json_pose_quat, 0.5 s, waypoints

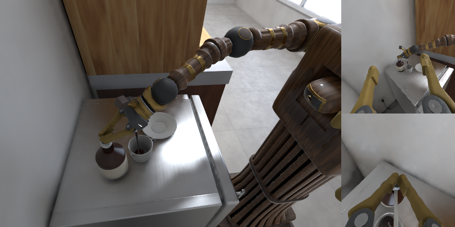R 782 11 1037, 82 28 -51, 32 -95 -1, 0. L 417 246 1268, 80 -59 -11, -58 -81 8, 100. Camera 666 335 1453, -14 -68 -72, -99 14 5
{"right": {"position": [0.782, 0.011, 1.037], "rotation": [0.083, -0.857, -0.139, -0.490], "gripper": 0.000}, "left": {"position": [0.417, 0.246, 1.268], "rotation": [0.232, 0.718, -0.204, 0.624], "gripper": 0.100}}

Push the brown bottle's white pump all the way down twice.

{"right": {"position": [0.782, 0.011, 1.016], "rotation": [0.080, -0.861, -0.140, -0.483]}, "left": {"position": [0.418, 0.246, 1.267], "rotation": [0.232, 0.719, -0.205, 0.623]}}
